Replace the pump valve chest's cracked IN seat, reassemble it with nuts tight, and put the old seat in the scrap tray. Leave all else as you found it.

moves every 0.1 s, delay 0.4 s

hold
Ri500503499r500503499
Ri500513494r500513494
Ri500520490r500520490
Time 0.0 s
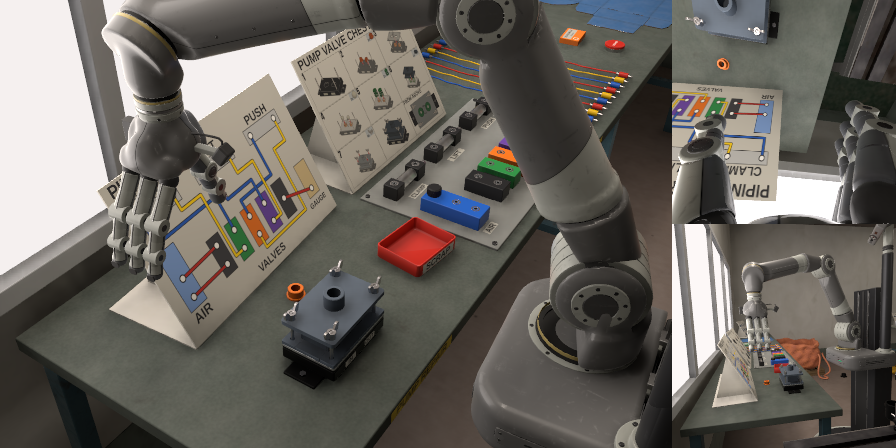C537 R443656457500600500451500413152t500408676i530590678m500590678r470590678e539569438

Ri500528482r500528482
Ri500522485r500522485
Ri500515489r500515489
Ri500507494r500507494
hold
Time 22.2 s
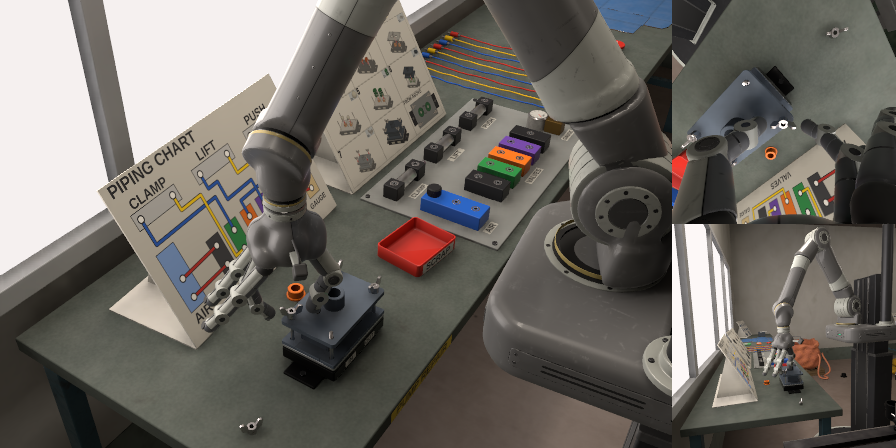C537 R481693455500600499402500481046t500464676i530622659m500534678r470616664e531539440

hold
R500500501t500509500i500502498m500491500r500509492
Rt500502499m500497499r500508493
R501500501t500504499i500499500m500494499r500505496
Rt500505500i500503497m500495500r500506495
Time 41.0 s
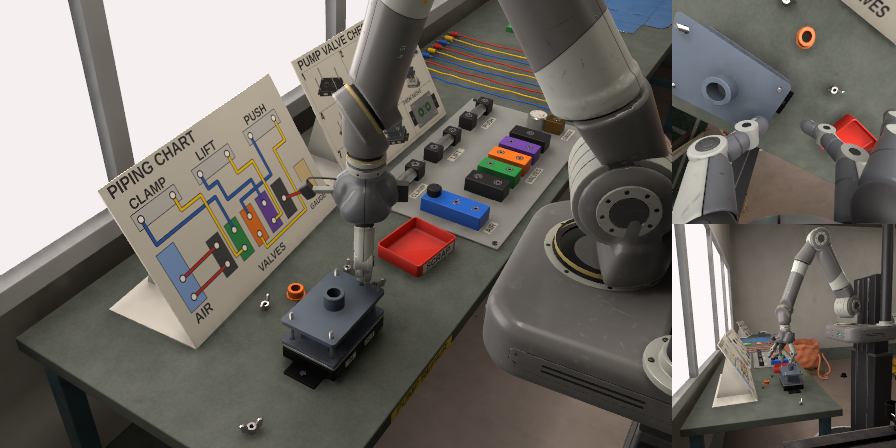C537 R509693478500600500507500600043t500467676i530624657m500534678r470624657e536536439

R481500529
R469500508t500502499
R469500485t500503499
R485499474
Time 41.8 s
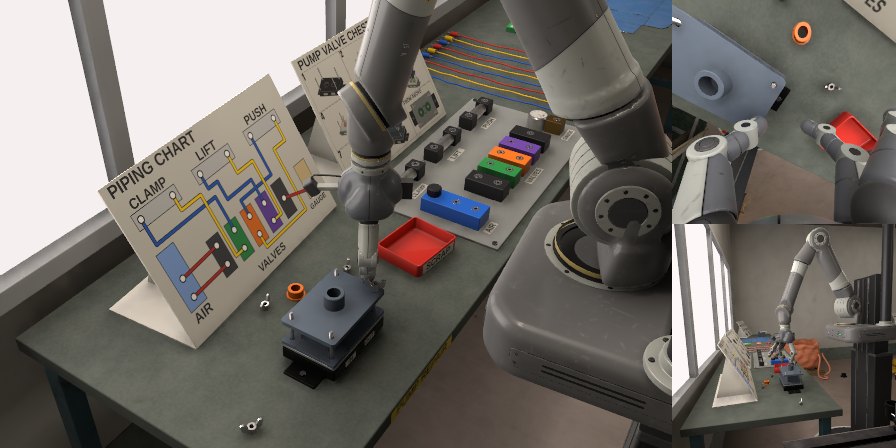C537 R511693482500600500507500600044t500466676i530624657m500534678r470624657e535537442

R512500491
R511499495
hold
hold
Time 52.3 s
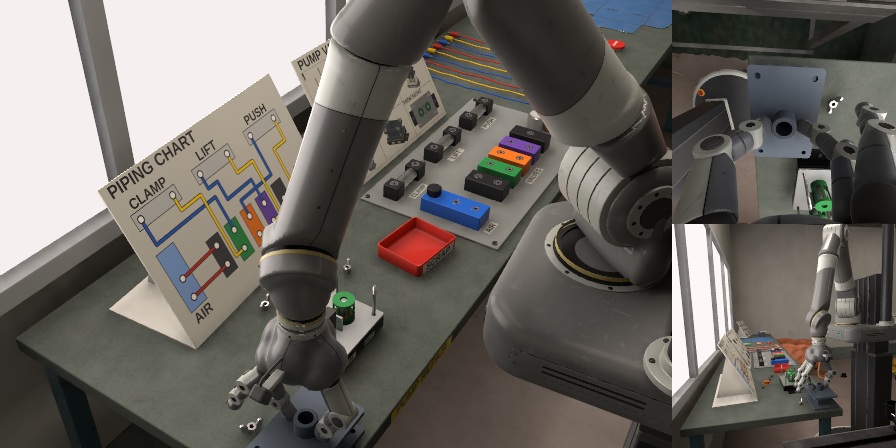C537 R488702409500600500417500556033t500470676i530601674m500527679r470595676e527542413

R505495524t500498500i500511491r500513490
R508499538i500507495r500509493
R511500549
R513500555i500502498
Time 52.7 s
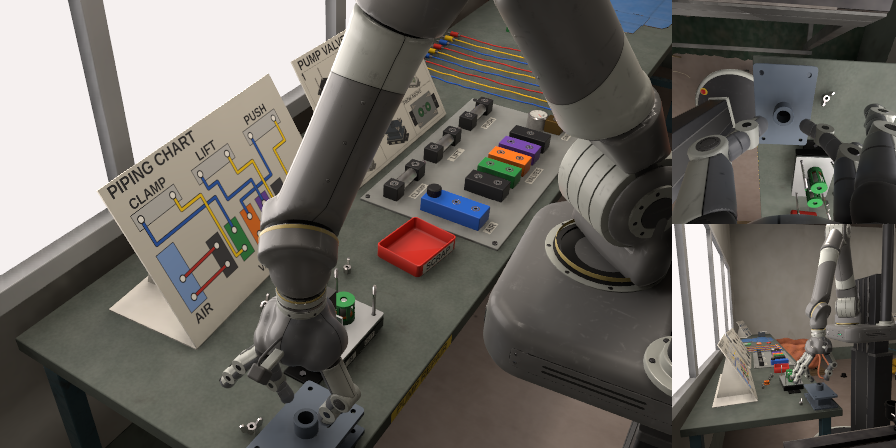C537 R488692411499600500417500556044t500465676i530615665m500532679r470613666e536536415

R513500557r500501499
R513500557r500501499
R513500556
R512500553
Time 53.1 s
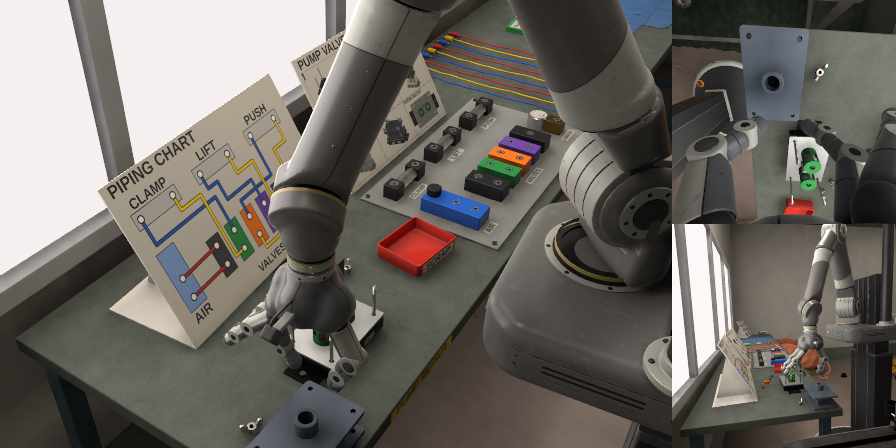C537 R493692429500600500417500556047t500464676i530624658m500534679r470624658e537534426

R511501549
R508506537
R506510524
R503508512
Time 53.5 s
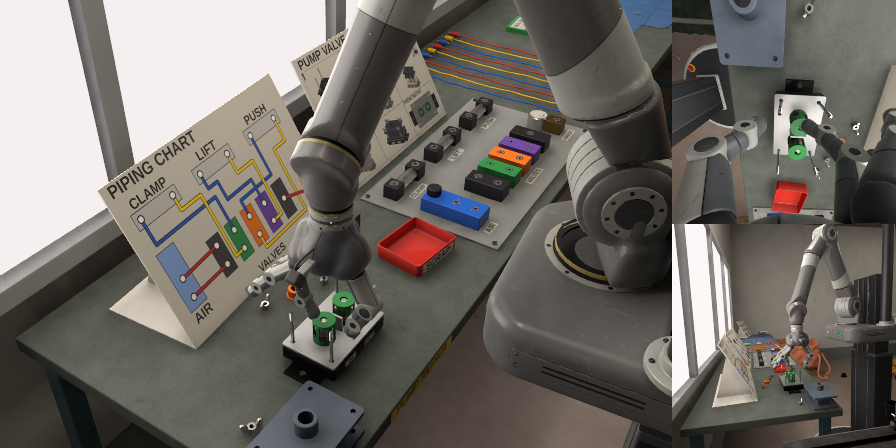C537 R498692451500600499417500556047t500464676i530624657m500534679r470624657e539534436

hold
hold
hold
hold
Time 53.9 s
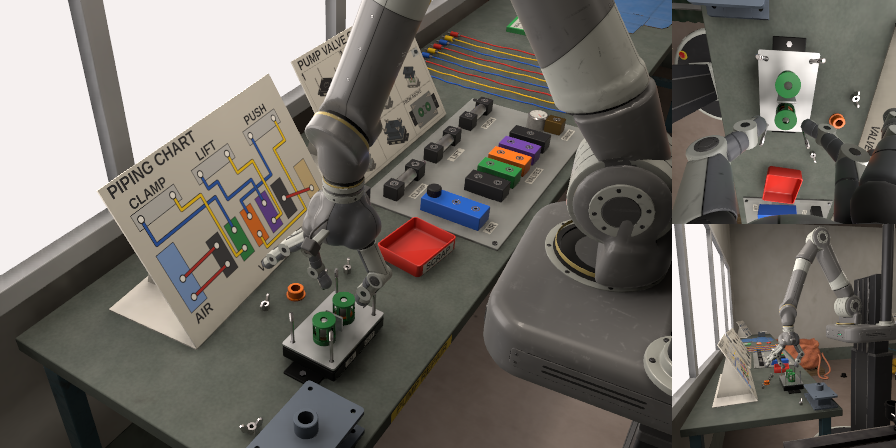C537 R502695468500600499417500556047t500464676i530624657m500534679r470625657e538536447

hold
R499503500
R499506500
R499510500
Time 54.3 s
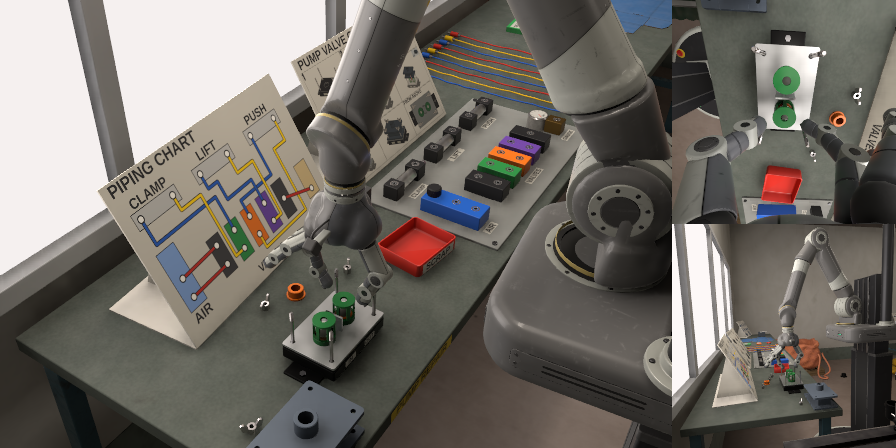C537 R502695468500600500417500556047t500464676i530624657m500534679r470625657e537536446

R500512500t500505500m500495500
R500510499t500512500m500487500
R500506499t500503499i500499502m500495498r500498501
Rt500503500i500501500m500497500r500501500
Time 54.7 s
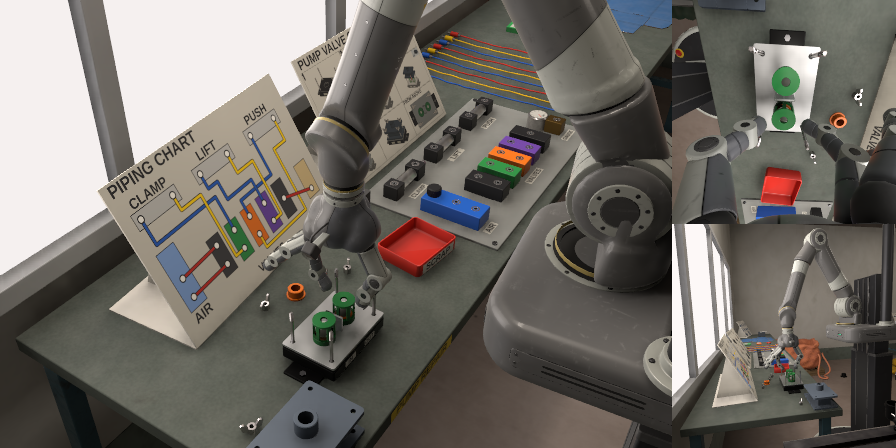C537 R502698468500600500417500556047t500464676i530624657m500534679r470625657e535538447

R500501500t500502499i500500501m500495498r500500501
Rt500504499i500495504m500493499r500497503
Rr500493506
Rt500504499i500493505r500494505
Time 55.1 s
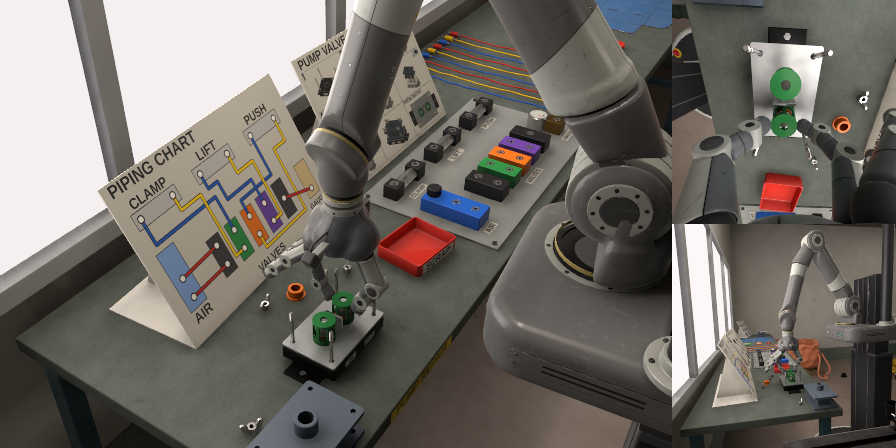C537 R502701468500600500417500556035t500469676i530625657m500528678r470623658e533540449

Ri500492506r500498501
R500499500r500502499
R500493500
R500486500i500497503
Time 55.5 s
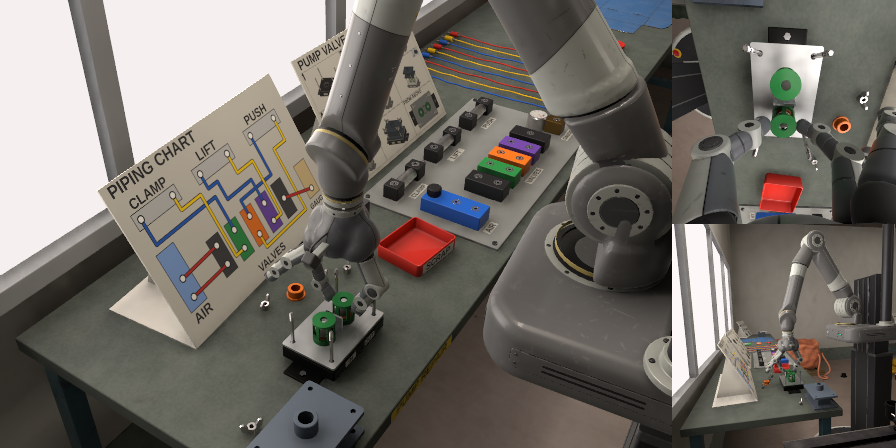C537 R502701468500600500417500556033t500470676i530619661m500526678r470616665e533540449

R501475500
R501467501i500498501r500499501
R503472506i500502498
R506485513
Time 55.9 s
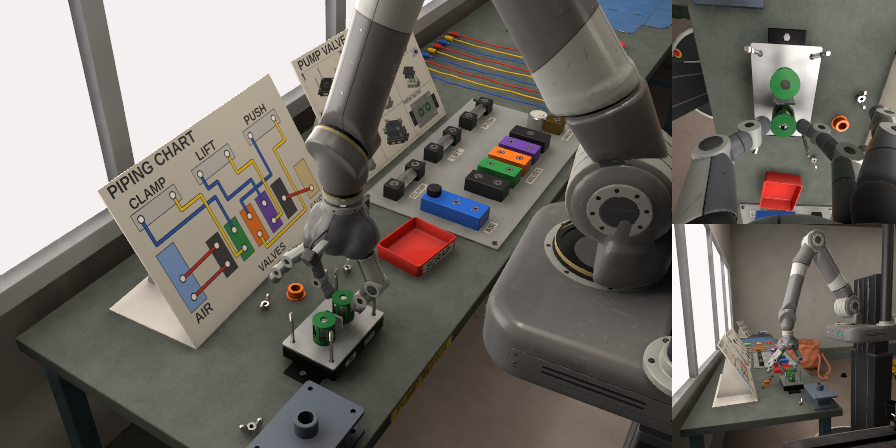C537 R501698468500600500417500556033t500470676i530613666m500526678r470616664e535538447

R511498527i500499500r500500499
R516509538
R520524543
R520536542
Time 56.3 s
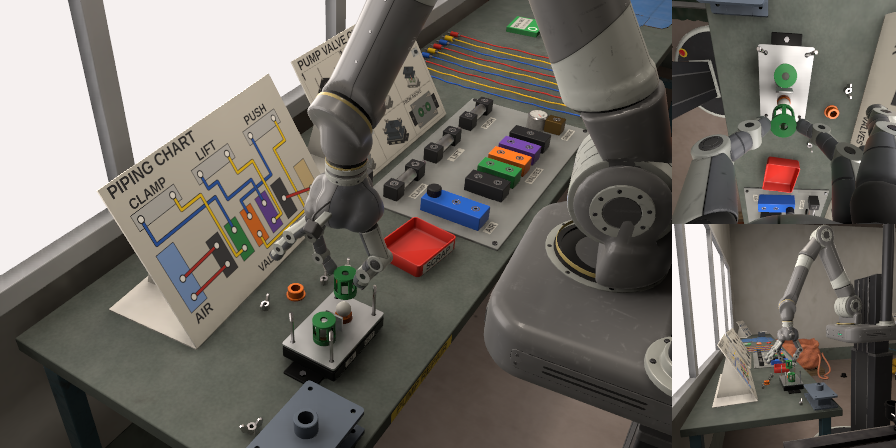C537 R503686471500600500417500556033t500470676i530613666m500526678r470616665e545532444

R515540532
R509538519
R504529508
R501518502
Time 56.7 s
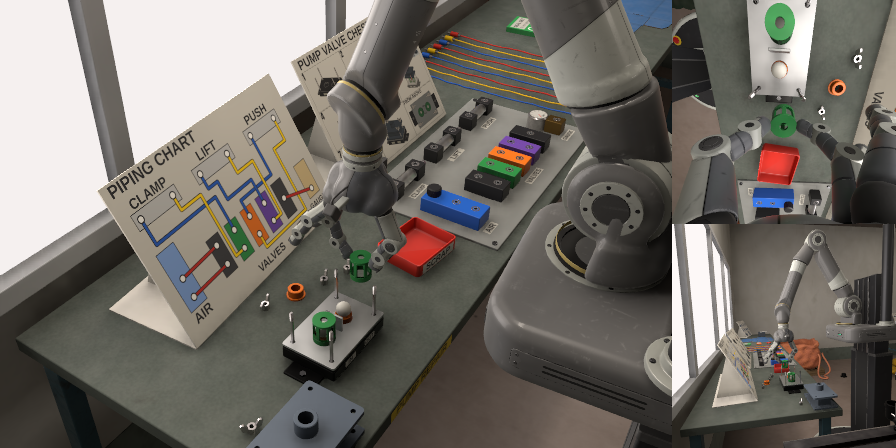C537 R511696488500600499417500556033t500470676i530610668m500526678r470611668e541538458

R500508500
hold
hold
hold
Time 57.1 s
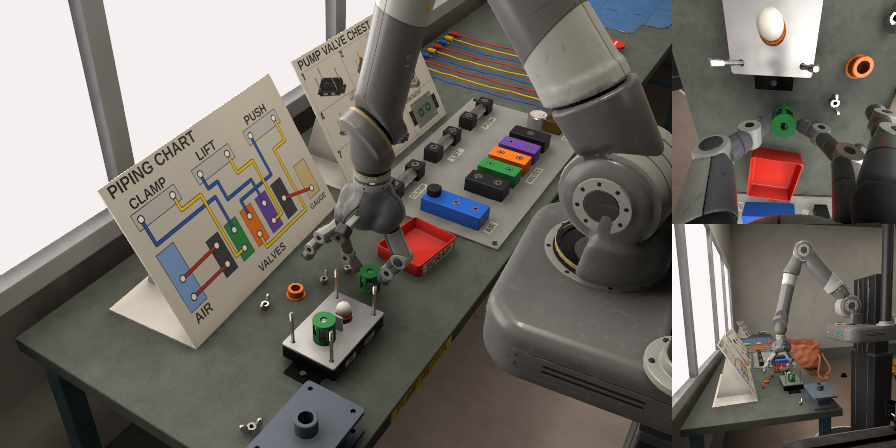C537 R514708494500600499417501556033t500470676i530610668m500526678r470611668e536546468

Rt500502500m500497500r500503498
R500501500t500499500m500499500r500501500
Rt500498500m500501500
R500499500t500497500m500503500
R500491500t500496500m500504500r500498501
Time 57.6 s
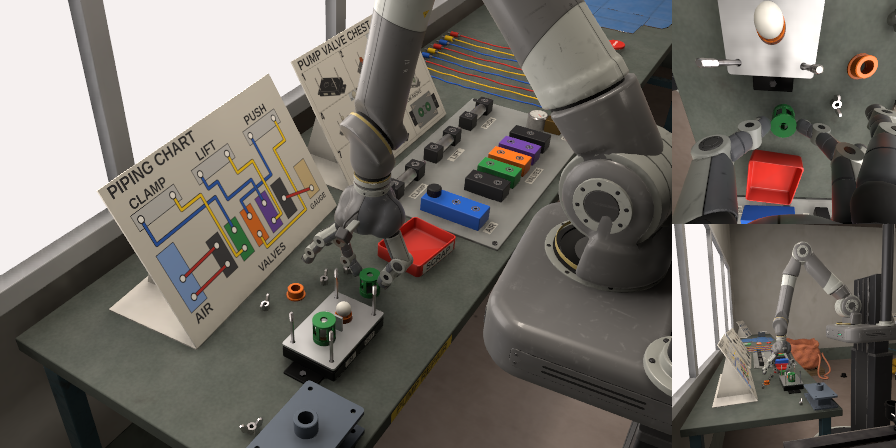C537 R513709494500600500417500556033t500470676i530610668m500527678r470611668e535547469

R500482498t500496500i500504497m500506500r500503498
R497470493i500509494r500509493
R493461487i500510493r500511491
R486461474i500509494r500509492
